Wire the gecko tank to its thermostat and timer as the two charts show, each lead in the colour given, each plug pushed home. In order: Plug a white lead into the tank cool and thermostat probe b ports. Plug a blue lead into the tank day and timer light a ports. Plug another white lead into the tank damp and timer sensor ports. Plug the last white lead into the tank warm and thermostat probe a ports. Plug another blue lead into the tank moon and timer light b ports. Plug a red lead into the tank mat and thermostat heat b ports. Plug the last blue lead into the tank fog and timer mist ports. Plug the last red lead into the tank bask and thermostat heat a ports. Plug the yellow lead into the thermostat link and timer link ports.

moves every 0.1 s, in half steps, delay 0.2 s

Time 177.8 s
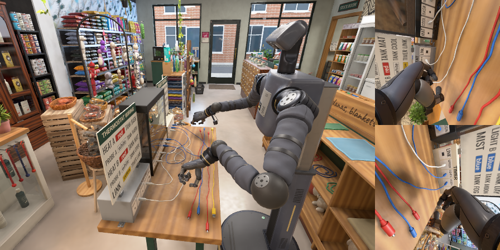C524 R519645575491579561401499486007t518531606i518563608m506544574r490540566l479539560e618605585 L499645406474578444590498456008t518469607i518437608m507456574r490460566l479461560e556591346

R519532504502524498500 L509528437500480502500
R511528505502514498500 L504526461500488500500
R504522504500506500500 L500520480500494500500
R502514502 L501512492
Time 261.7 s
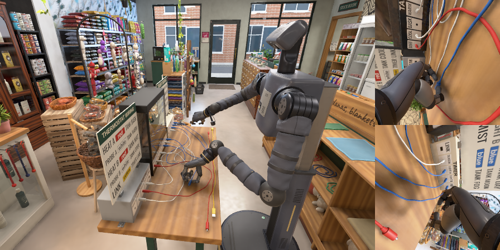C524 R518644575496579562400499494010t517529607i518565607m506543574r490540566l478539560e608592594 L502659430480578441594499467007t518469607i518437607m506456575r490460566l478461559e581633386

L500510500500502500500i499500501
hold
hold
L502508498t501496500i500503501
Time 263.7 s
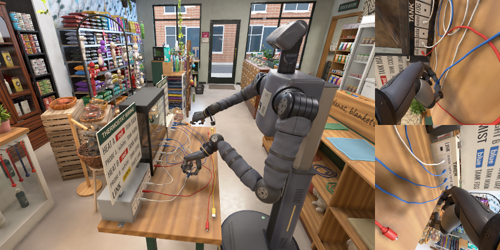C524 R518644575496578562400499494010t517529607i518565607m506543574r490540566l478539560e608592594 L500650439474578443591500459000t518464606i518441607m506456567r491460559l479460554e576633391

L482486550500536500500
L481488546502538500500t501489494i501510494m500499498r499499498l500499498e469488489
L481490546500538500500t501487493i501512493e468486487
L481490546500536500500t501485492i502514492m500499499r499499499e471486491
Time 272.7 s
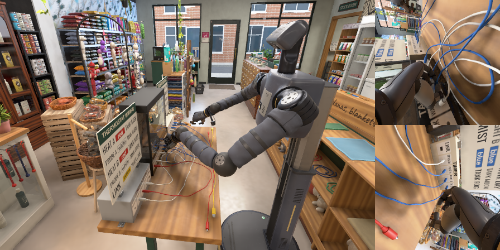C524 R518644575496579562400499494010t517529607i518565607m506543574r490540566l478539560e609592594 L466649491433575502488491401000t519464605i518443608m507456565r491460558l479460552e536609400

Lt502481489i504520486
Lr499499499l500499499
L492498497r500499499
hold
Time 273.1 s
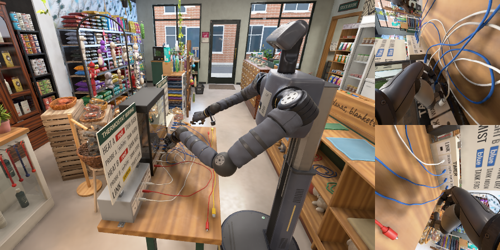C524 R518644575496579562400499494010t517529607i518565607m506543574r490540566l478539560e609592594 L466649491433575502488491401000t519464605i519443608m507455563r490459557l478459551e536609400

L489500495
L487502495
L483500494
R498500498 L481500494
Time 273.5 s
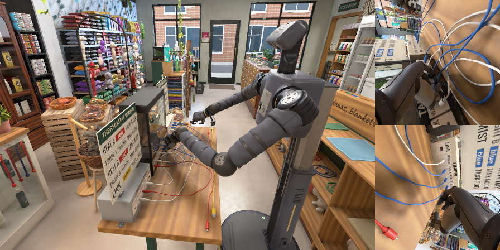C524 R518644575496579562400499494010t517529607i518565607m506543574r490540566l478539560e608592594 L466649491434575502488491401000t519463605i519443608m507455562r490458556l478458551e536609400

L479498494500498502500
L479498496501498506500t501484492r500499500
L479498496501500510500
L481498496503500510500
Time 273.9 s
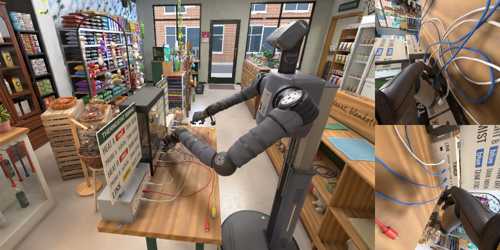C524 R518644575496578562400499494010t517529607i518565607m506543574r490540566l478539560e608592594 L465649490433575501488491401000t519462603i519443607m507455562r490458556l478458551e535609400

hold
L492496497t501483490i503516489
L492496497500500502500
hold
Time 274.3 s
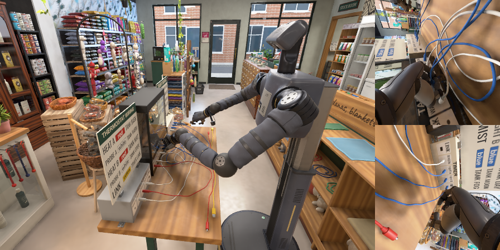C524 R518644575496578562400499494010t517529607i518565607m506543574r490540566l478539560e608592594 L463649490429571502488492401000t519459603i520449605m507455562r490457556l478458551e536610400

Lt502483489i504517488
L496498498t501487492i503513491m500500502r500500501l500501501
L500500500t499498499i500501497m500501507r500500504l501502503
Lt499508502i499491501m500503508r500501506l501502507
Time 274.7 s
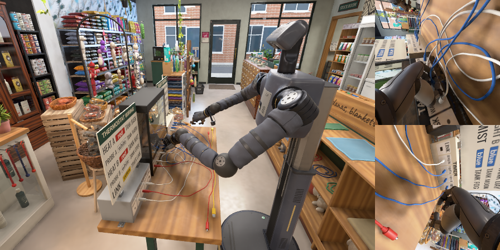C524 R518644575496578562400499494010t517529607i518565607m506543574r490540566l478539560e608592594 L463649490429570502488491401000t519459604i519449607m507455562r490457556l478458551e536610400

Lt498510502i498489501m499501510r500502508l501502507
L498498500t498512503i498490501m499500509
L498500498500500498500t498511503i499493501m499499507r500502503
Lt499510503i499494501m500499503r500500502l500500501
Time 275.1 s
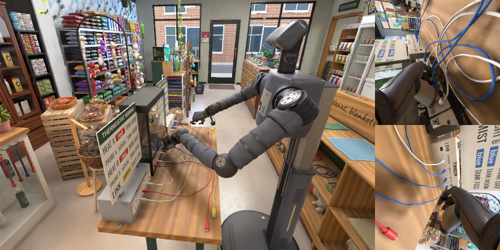C524 R518644575496579562400499494010t517529607i518565607m506543574r490540566l478539560e608592594 L464649491429570503488492401000t518464605i518440607m506457572r490459564l479461558e537610400

L500506496i499497501m500500501r500500501
L506506499499498494500t501505501i500499501m500500499
L510506501499498492500t502502500m500500499
L512504503499500492500i500501500
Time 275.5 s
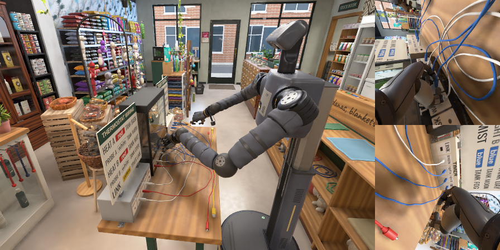C524 R518644575496578562400499494010t517529607i518565607m506543574r490540566l478539560e608592594 L464648490429571502488491401010t515472607i518437608m506457575r490459566l479461559e536610400

L510504501499500494500t503499500
Lt503498499
L504502500
L502502500t502497499
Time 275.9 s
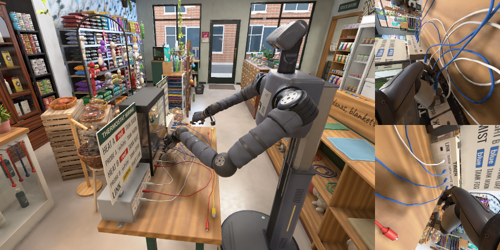C524 R518644575496579562400499494010t517529607i518565607m506543574r490540566l478539560e608592594 L466649490433574502488491401010t517472607i518438608m506457574r490459566l479461559e536610400

Lt501498499
Lt501497499
L498498500
L498494502
Lt500499500
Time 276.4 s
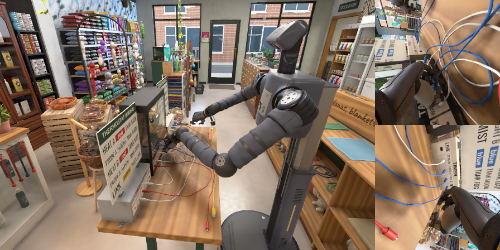C524 R518644575496578562400499494010t517529607i518565607m506543574r490540566l478539560e608592594 L466649490433574501488491401007t518469606i518438608m506457574r490459566l479461559e536610400

L500496502t499500501
hold
hold
Lt499498500i500503500
Lt500495500i501505500
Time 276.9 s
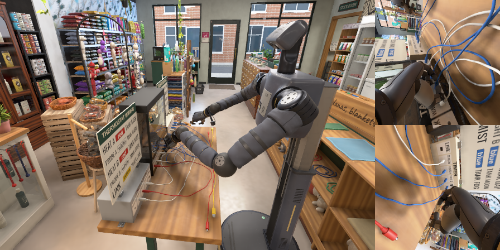C524 R518644575496578562400499494010t517529607i518565607m506543574r490540566l478539560e608592594 L466648491433574502488491401006t518468606i518438608m506457574r490459566l479461559e536609400

Li501505500
Lt500497500i501505500
Lt500500499i500503498
Lt501492494i502510493m500500498r500500498l500499498
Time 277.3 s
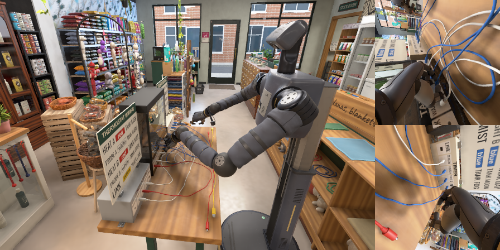C524 R518644575496578562400499494010t517529607i518565607m506543574r490540566l478539560e608592594 L466648491433574502488492401001t518465607i519441609m506457574r490459566l479461559e536609400

Lt502483489i503517488m500500497r500500497l501500497
Lt503480487i504518487m500500497
Lt502479487i503520487m500500497r500500497l501499498
Lm500500497r500500497l500500498
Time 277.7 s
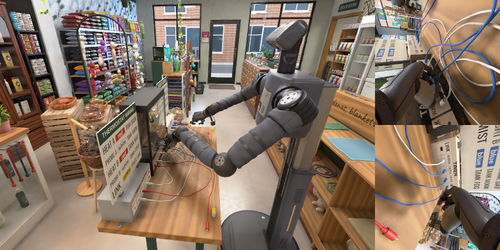C524 R518644575496578562400499494010t517529607i518565607m506543574r490540566l478539560e608592594 L466648491433574502488492401000t518465606i519443607m506457572r490459564l479461557e536609400

Li504520487m500500497l500500498
L498500498i504520486m500500497r500500497l500500498
L496502496
L492500497t503478486m500500497r500499497l500499498
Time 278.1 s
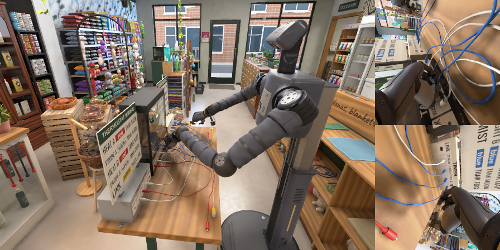C524 R518644575496578562400499494010t517529607i518565607m506543574r490540566l478539560e608592594 L466648491433574502488492401000t518465606i519443608m506456568r490460560l479461554e536609400

L489500495
L487500495m500500497r499499498l500499498
hold
L489500495500498500500
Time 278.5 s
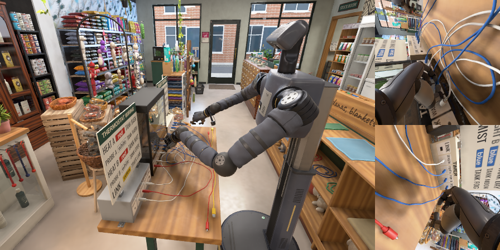C524 R518644575496579562400499494010t517529607i518565607m506543574r490540566l478539560e608592594 L466648491433574502488492401000t518465607i518443608m506456565r491459558l479460552e536609400

Lm500499499r500499499l500499499
hold
hold
hold
hold
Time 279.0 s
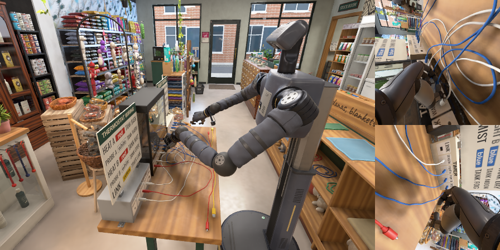C524 R518644575496579562400499494010t517529607i518565607m506543574r490540566l478539560e608592594 L466648491433575502488492401000t519465606i518443608m506456563r490458556l478458551e536609400

L489502495
L489504493
L485504492
L481502492
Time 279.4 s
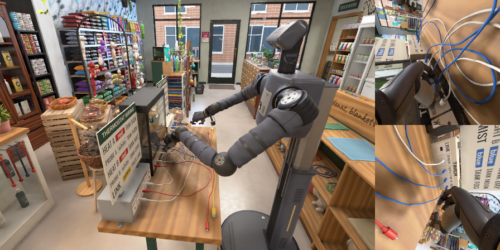C524 R518644575496579562400499494010t517529607i518565607m506543574r490540566l478539560e608592594 L466648491433575502488492401000t519464606i518443608m506456563r490458556l478458551e536609400

L479502492
L477500491500500504500
L477500491501500508500
L479500490501498512500
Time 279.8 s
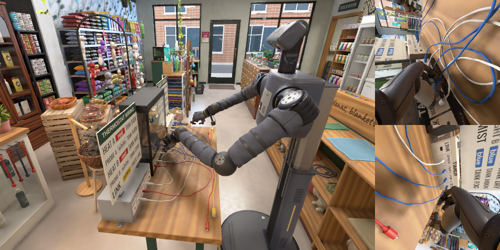C524 R518644575496579562400499494010t517529607i518565607m506543574r490540566l478539560e608592594 L465649491433575502488492401000t519464606i519443608m506456563r490458556l478458551e535609400

Lt500480487r500499499
hold
L485498492
hold
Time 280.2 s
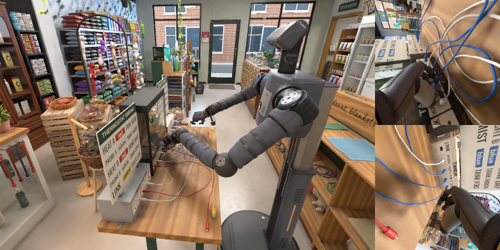C524 R518644575496579562400499494010t517529607i518565607m506543574r490540566l478539560e608592594 L464649491430571503488492401000t519464606i518443608m506456563r490457556l478458551e536610400

Rt500501499 Lt500485491i503516490
R500500498t500504498i500497499m500500499 L494498497500500502500t500495497i501506497
R500498500t500502500i500498500m499500500 L500500500500500500500t500501500i500499500
R500498500t500504499i500496499m500500499r500500499l500500499 L502500500t500502500i499498500
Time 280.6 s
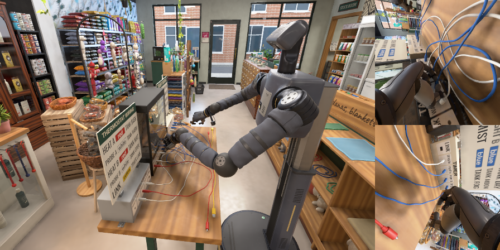C524 R518644575496579562400499494010t517529606i518565607m506543574r490540566l478539560e608592594 L464649491430571503488492401000t519464606i519443608m506456563r490457556l478458551e536610400

Rt501507497i501493497m500500497r500500497l501500497 L502496500t500504501i499497500
R504502498t500499501i500500501m500500501r500500501l501500500 L508488499t501504500i500496500
R506502497 L518478498500500498500t501504500i500497499
R508502495500502500500i499504502r500500502 L536468494499500492500t500501500i500497500m500501503r500502502l500501502
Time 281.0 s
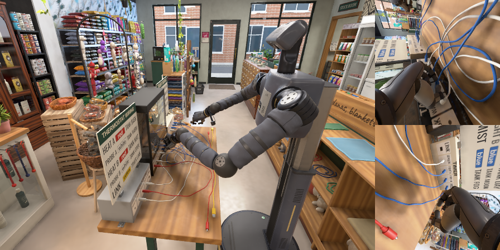C524 R518644575496579562400499494000t518536604i519559606m506543572r490540564l479539558e609592594 L465647491430571503488492401005t519467606i518439608m506456563r490457556l478458551e536610399

R509502493l500500501 L551460486499496490500m500500506r500501503l500501503
R513504490500504500500 L556470460501484490500t499500501m500500507r500502507l501502506
R515504490 L552486430501474492500m500500506l500501504
R515504490500504500500 L547494414501468494500t499501500m500500505r500501503
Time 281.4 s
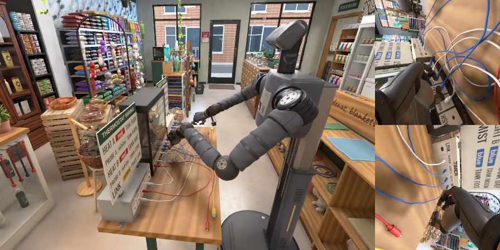C524 R520645574496578562400499495007t517531607i518563608m506543575r490540566l479539560e609592594 L473641488433575501490492401007t519468606i518437608m506456567r490458558l478459553e537610396

R515504490500504500500 L540498411502464496500m500500504r500500502l500500502
R515504490500504500500 L536502411502462498500r500500502
R513504492 L534502412500464498500i500501499
R513506492500504498500 L532502410500464500500r500500502l501500502
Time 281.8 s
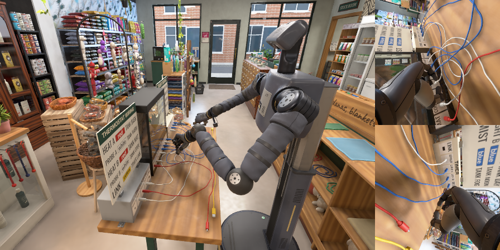C524 R524646571498579562400499499007t517531607i518563608m506543575r490540566l479539560e610594593 L485640466439578484518494402008t518469606i518436608m506456574r490459563l478460557e550616380

R515506490 L532502410502464500500r500500502
R515504488500504500500 L532504410502464500500
R515504490 L530504410500462500500l500501501
R515506492502504500500 L530506410500462500500
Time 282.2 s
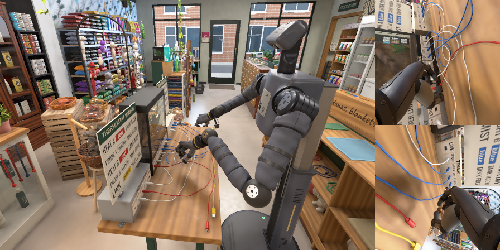C524 R527647570500579562400500501007t517531607i518563608m506543575r490540566l479539560e611595592 L491640448445578472540496409008t518469606i518437608m506456574r490459565l479460559e559618372

R515506492 L528506410500464500500
R515506492500504500500 L528506410500464502500
R513506492500504500500 L530506410500464502500
R515506490500504500500 L530506410500464500500
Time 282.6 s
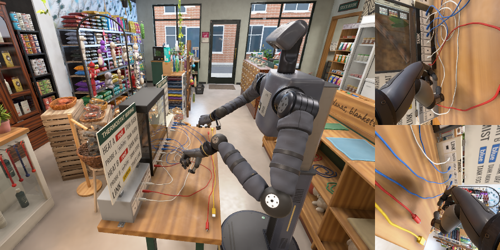C524 R530648568502578562400500503007t517531607i518563608m506543575r490540566l479539560e612596591 L498641428454579459564497423008t518469606i518437608m506456574r490460566l479461560e571618362

R515506490500504500500 L528506412500464500500
R513506492 L528508412498464502500
R513506494500504498500 L530510410498464502500e542472461
R515506494 L530512410500464500500e540466461
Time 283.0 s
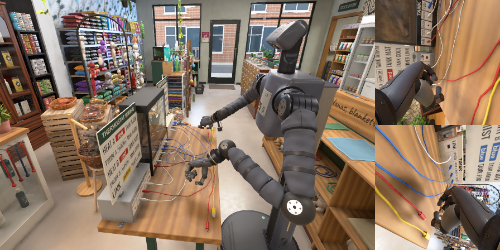C524 R533650566504578562400500506007t517531607i518563608m506543575r490540566l479539560e613598590 L505643408466579448583498444008t518469606i518437608m506456574r490460566l479461560e582614353

R515508492500504500500 L530514410500464500500e541466467
R515508492 L528520410500464502500e539468469
R513510494500504500500e500504500 L526524412498466502500
R512508497 L524526425498472500500
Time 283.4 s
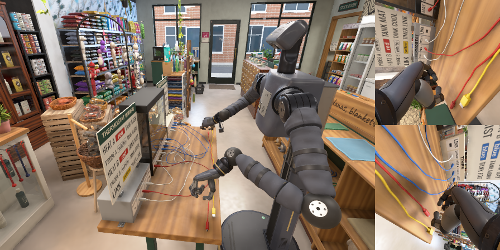C524 R537651565506578562400500509007t517531607i518563608m506543575r490540566l479539560e614599589 L513646387481579441595499468008t518469606i518437608m506456574r490460566l479461560e592607344

R508508499 L518528442498478500500
R506508501 L510526465500486500500
L504520483500494500500
L501512494
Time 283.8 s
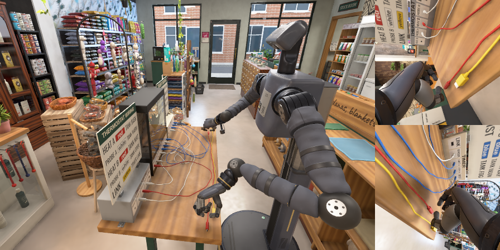C524 R539653564506578562401500511007t517531607i518563608m506543575r490540566l479539560e615600589 L518652372492578438599500487008t518469606i518437608m506456574r490460566l479461560e599601339

hold
L500502500
R500500500500502500500
hold
